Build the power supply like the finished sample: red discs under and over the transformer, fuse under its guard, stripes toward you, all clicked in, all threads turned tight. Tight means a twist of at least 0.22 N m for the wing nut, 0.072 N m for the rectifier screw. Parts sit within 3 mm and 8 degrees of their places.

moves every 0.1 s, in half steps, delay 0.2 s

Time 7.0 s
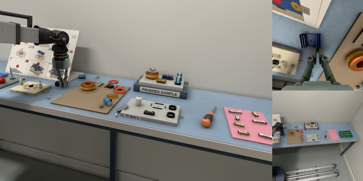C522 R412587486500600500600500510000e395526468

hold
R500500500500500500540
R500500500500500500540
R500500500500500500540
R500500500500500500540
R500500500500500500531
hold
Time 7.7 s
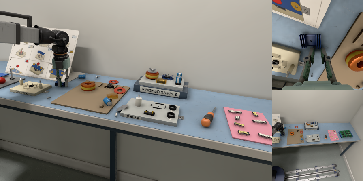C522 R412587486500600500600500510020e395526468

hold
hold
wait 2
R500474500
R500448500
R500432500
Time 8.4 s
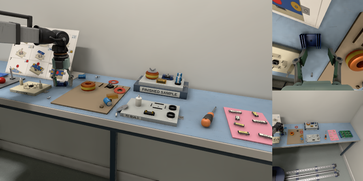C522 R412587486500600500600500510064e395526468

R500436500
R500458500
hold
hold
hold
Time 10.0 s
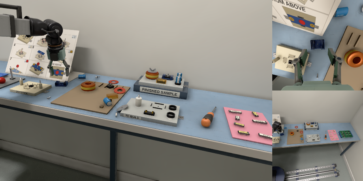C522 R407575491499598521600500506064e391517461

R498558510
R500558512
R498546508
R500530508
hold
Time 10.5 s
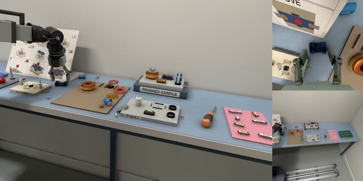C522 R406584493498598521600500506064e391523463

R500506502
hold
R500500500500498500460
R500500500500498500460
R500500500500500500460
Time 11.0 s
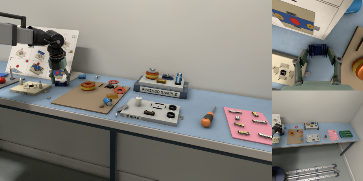C522 R406587494498598521600500506064e391527463

R500500500500500500460
R500500500500500500490
R500500500500500500490
R500500500500500500490
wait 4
R502470498500502500500
R510440494
R536418483500506500500
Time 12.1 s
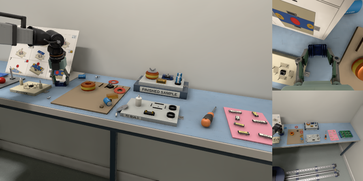C522 R406587494498598521600500506055e391527463

R567418468500508500500
R599434454500512500500
R617452445500512500500
R625468441500510498500
R629478441498510498500
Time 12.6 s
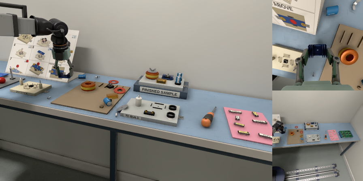C522 R416572489499598521600501502055e398515460

R630484439498510498500
R632490439498510500500
R632494439500508500500
R632494439500508500500
R630496439500508498500
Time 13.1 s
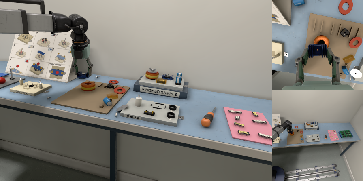C522 R443567476501598521600500494055e422511451

R630498439498508498500
R630500439498508500500
R632502439500508500500
R632502439500508500500
R632504439500508498500
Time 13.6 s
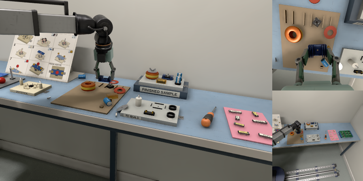C522 R471566463502598521599500488055e447510441

R630506439500510498500
R630510439500510498500
R630514439500510500500
R627520441500510500500
R621528443500510500500
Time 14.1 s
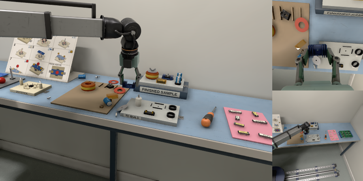C522 R499568450504598521598500482055e473511430

R609538449500510500500
R585552460500510500500
R557558473500508498500
R528544487500506498500
hold
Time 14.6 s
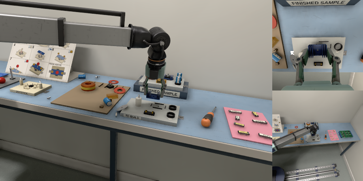C522 R522573439504598521597501475055e497517421

hold
R500500500
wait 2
R502504506498500500500
R504508508496498500500
R504514508
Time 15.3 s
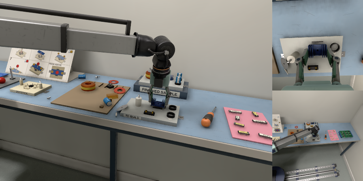C522 R527580436506598521596500472055e500522420

R502514504
R500512502
hold
hold
R500500500
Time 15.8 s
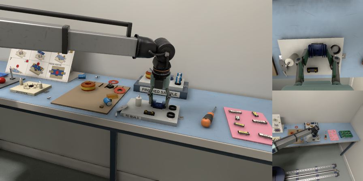C522 R528582438506598519596500473055e500524421

hold
R500500500500500500510
R500500500500500500508
hold
hold
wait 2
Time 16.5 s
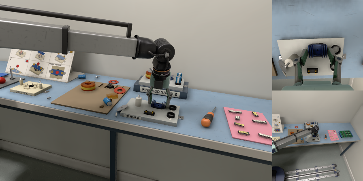C522 R528583438506598519596500473063e500524422

R498470502498496498500
R492444508492490494500
R469434529482476486500
R441444553474462481500
R418464574469456479500
R406474586469456479500
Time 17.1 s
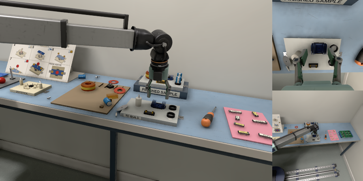C522 R525574440509599514598494481063e498518425

R402484592468458483500
R400490594468460485472
R400492594468462487500
R398494594470464489500
R398496594470464491500
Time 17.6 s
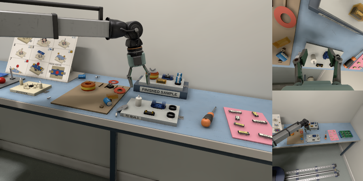C522 R505570459521598495597480516063e473513449

R398498594468464491500
R400498594466464493500
R400500592464464493500
R404502588462464495500
R412508580460464497500
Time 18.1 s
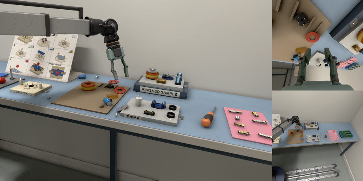C522 R484569479531593479587481546035e448515474

R430520564460462499500
R451530547460464499500
R471526525472476499500
R488514512484488500500
hold
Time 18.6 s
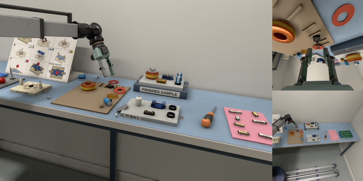C522 R468572494541583463570497571035e428521495

hold
hold
R506518494
R512538488502502500500
R518554482
R520554482
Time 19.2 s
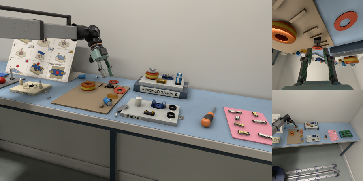C522 R467573494542582461568500573035e426525499

R514544486500502500500
R510528490
R504514496
R502506498
hold
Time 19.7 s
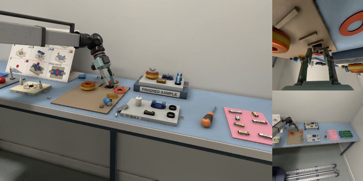C522 R470584491542582460569500572035e430533496

R500500500500500502465
hold
hold
hold
hold
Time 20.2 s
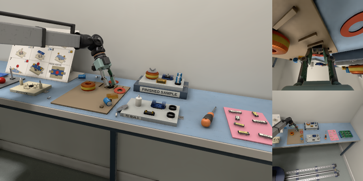C522 R471585491541582460569500572035e430534496

hold
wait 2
R506474494500496500500
R516450484500492500500
R543440459502484500500
R570450436502480502500
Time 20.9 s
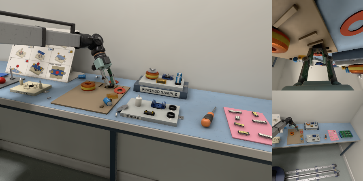C522 R471583491541582461568500573027e430533496

R592466416502476502500
R600474408500476502500
R602480406500478500500
R604484407500480500500
R604490407500480498500
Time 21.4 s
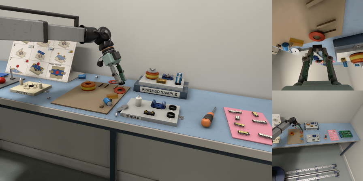C522 R487573476545583468557501582027e440524480

R604492405500480498500
R602494404500480498500
R602496404500480498500
R600500408500478498500
R592506414498478498500
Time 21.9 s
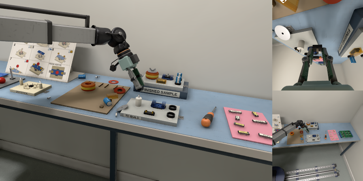C522 R509571455550583476544500590027e457522459

R576520430498478498500
R557530447498482498500
R533528471500488498500
R514516486
R504504496500498500500
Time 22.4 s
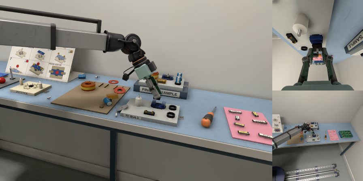C522 R527575439554582483529500596027e472524441

hold
hold
R500504502500500498500
R500508502500498496500
R500516502
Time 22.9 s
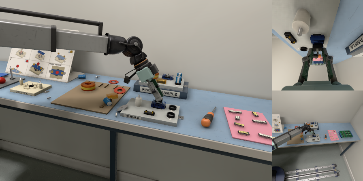C522 R528576438554582484528500596027e474526439

R500522500
R500524500
R500524500
R500516500
hold
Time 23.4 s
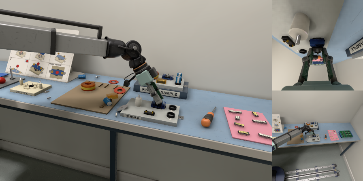C522 R528579439556581484527500596027e473530439

R500502500
hold
hold
R500500500500500500510
R500500500500500500508
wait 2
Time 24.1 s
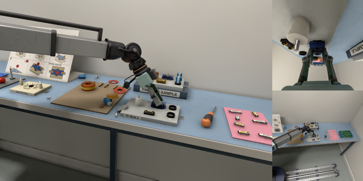C522 R528581439556582484527500596029e473531439

hold
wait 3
R498472500500500502500
R492446500500500506500
R462432501504498520500
R426440504505494534500
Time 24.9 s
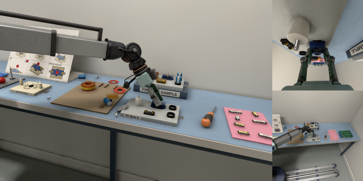C522 R528581439556582484527500596035e473531439

R394458507507492542500
R376474509507492542500
R368488509509492542500
R366496509509492540500
R370504507509492540500
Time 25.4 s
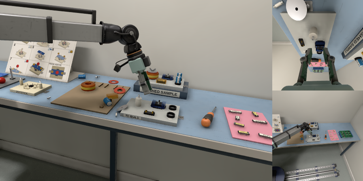C522 R512569440537592489523502597035e468515437

R380514507509492540500
R404528506509492538500
R432538504509494534500
R462532503505496522500
R484518502
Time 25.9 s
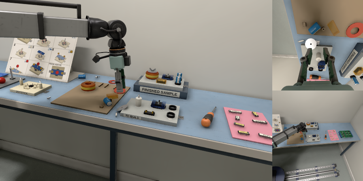C522 R486570441510599497517501599035e457513434

hold
hold
hold
B499500500
B491500500
B476500500
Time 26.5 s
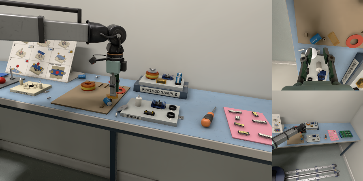C522 R481574442500600500515500599035e458516433

B460500500
B449500500
B446500500
B452500500
B465500500
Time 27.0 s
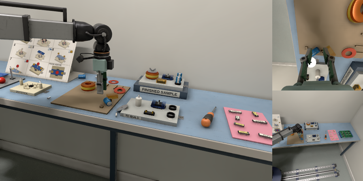C522 R465574446500600500515500599035e444516437

B482500500
hold
hold
hold
R498500500
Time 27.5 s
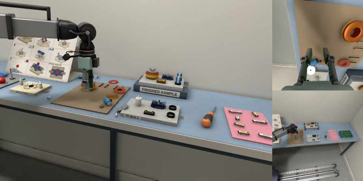C522 R452574450500600500515500599035e429516441

hold
hold
R486484498514522500500
R470470493528544503500
R448468487540564505500
R430480480546570509500
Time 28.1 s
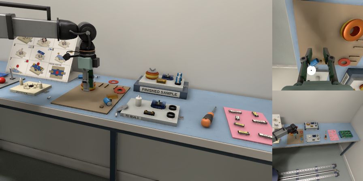C522 R452573450500600503521497598035e429516440

R417494478546572513500
R407502476548570519482
R401506474547568523500
R401510474547566527500
R399514474547562533500
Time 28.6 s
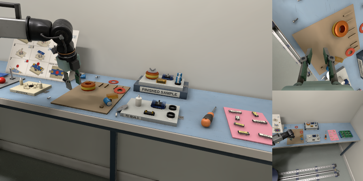C522 R436570445502593535567472569032e413515421

R403514478547560537500
R408518480547558541500
R416522486545554543500
R434530498545550545500
R452534509541542545500
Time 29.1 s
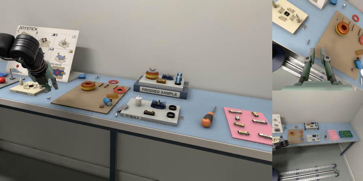C522 R415573440503576565595478521017e390524402

R474526511529528533500
R488514506
hold
hold
hold
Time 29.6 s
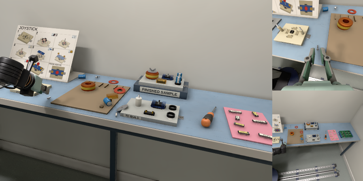C522 R407578442504560580600500495017e380536395

R502516514
R501534526498502500500
R501548536498504500500
R501548536
R501536528
R502522518
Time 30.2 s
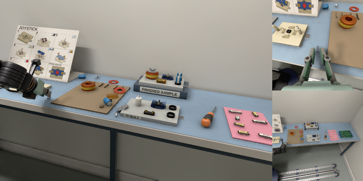C522 R407584446505561579600500494017e380540397

hold
hold
hold
R500500500500502500483
hold
hold
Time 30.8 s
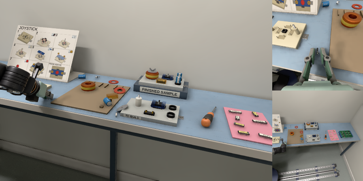C522 R407588449506561579600500493017e381544401

hold
hold
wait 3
R502470500498498496500
R508436498492494490500
R528408497483488478500
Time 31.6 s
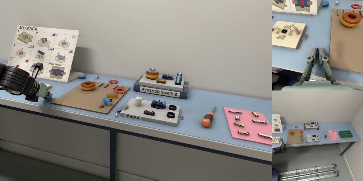C522 R407588449506561579600500492008e380544401

R554402495473484467500
R588414494467480459500
R614432493463476457500
R632452493461474457500
R640468491461474461500
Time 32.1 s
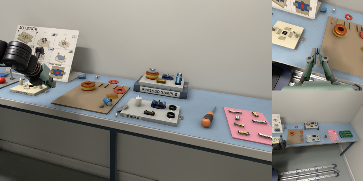C522 R415571448511570571599483502008e384526404

R642478491461474463500
R644484490463474465500
R646490490463474467500
R646494490463476471500
R646496490461476473500
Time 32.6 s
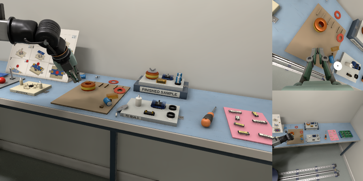C522 R444564446521583551587460529008e408515412

R646498490461474473500
R646500490461472475500
R646502490459472477500
R644504492457472477500
R644508492457472479500
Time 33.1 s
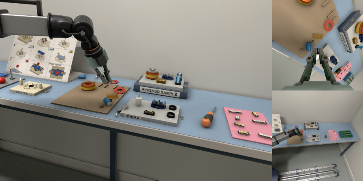C522 R475563443530590531570457557008e434511420

R642512489455470479500
R640518489452468481500
R632528489448468483500
R618538491446468483500
R590554492450470487500
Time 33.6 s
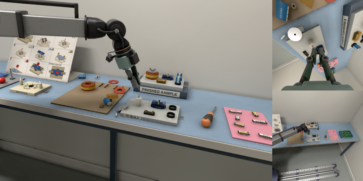C522 R506565441539591509548471583008e459512430

R560560495456474489500
R530546497472484493500
hold
hold
hold
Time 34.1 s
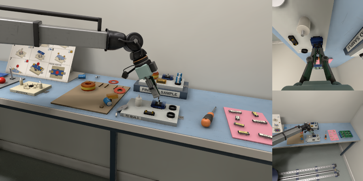C522 R524574440548587489529497596008e473524440

R500500502500500500500
R500502502
R500506500504500502500
R498512500508500502500
R498514498508500502500
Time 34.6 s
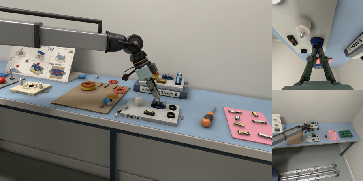C522 R525576440549586486527500596008e473524441

R498512500
R500510500
R500510500
hold
hold
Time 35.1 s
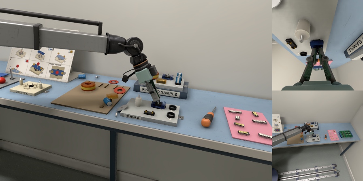C522 R525578440548587490527496596008e474526439

hold
hold
R500500500500500500510
R500500500500500500509
hold
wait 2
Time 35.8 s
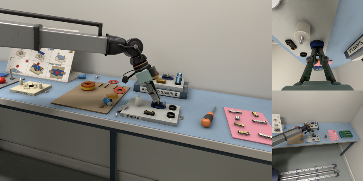C522 R525579439548587490527496596008e474527439

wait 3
R492476502
R486454504502500504500
R480450508505500526500
R482468512511498554500
R486488516514498574500
